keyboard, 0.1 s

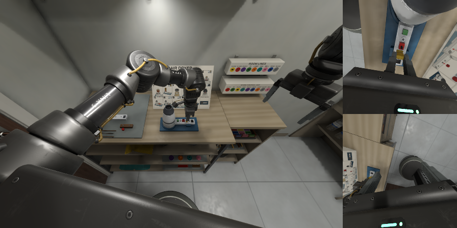R 396 299 281, 0 100 0, 52 0 -86, 110. L 100 567 457, 0 100 0, -1 0 100, 19. Base. Camera 641, 0 76 65, 100 0 0

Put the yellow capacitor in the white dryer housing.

L> f2 x4
